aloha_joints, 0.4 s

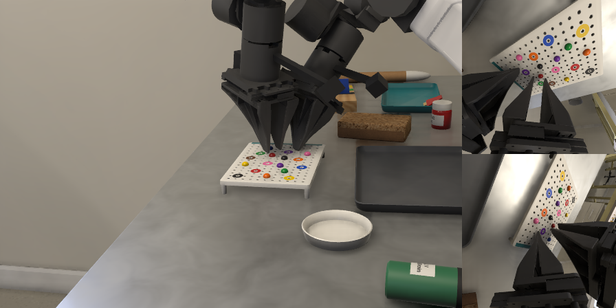R joints 25 3 138 -1 79 72, 370 -74 890, 50 44 -75, 49 57 66, 0. L joints 45 52 47 69 90 0, 405 -45 900, 15 -15 -98, 70 71 0, 19. Camera 267 710 1157, 24 -91 -33, -97 -23 -7
[0.784, 0.911, 0.816, 1.204, 1.568, 0.008, 0.25, 0.440, 0.053, 2.405, -0.024, 1.384, 1.252, 0.00]

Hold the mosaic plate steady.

[0.783, 0.898, 0.849, 1.169, 1.570, 0.000, 0.25, 0.440, 0.053, 2.406, -0.025, 1.384, 1.253, 0.00]
